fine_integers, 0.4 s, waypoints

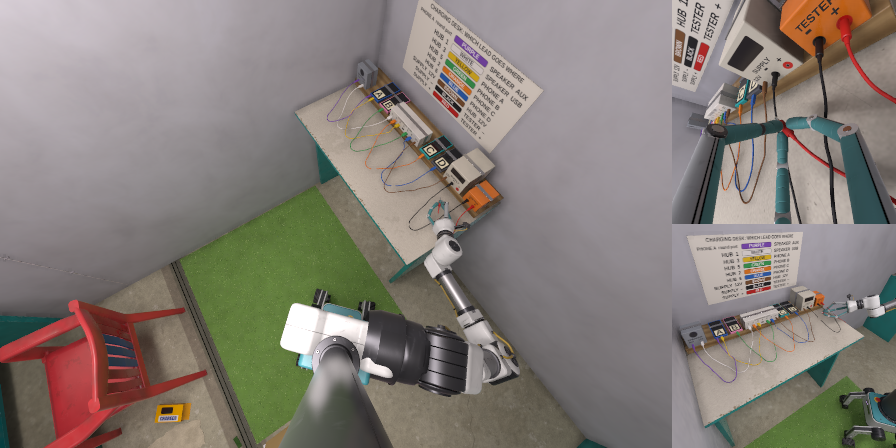R 631 -313 69, 89 3 -46, -46 -2 -89, 7, tips 0 -8 199, 10 4 199, -9 3 199. Base. Camera 27 -6 1142, 35 10 -93, 24 -97 -1
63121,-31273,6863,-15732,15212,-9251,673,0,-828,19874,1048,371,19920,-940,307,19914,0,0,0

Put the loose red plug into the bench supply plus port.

70634,-38980,17158,-14324,14128,-10435,0,0,-797,19869,631,377,19841,-472,253,19779,2,4,0
